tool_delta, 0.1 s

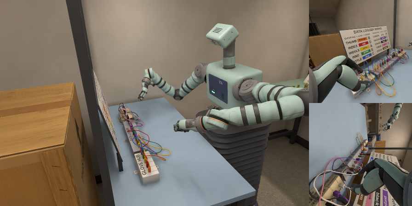R -134 547 1341, -61 78 -12, 19 0 -98, 19, tips 13 17 104, 13 62 105, 5 36 62. L 92 478 781, -19 77 61, 98 21 3, 16, tips 13 -19 105, 13 -60 105, 5 -36 62. Base. Camera 1535, -2 40 92, 100 5 0

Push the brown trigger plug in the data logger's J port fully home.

R502452497503501504501t500500500i500500500m500500499 L500500500500500500501t500501500i501500500m500500500 B500500500
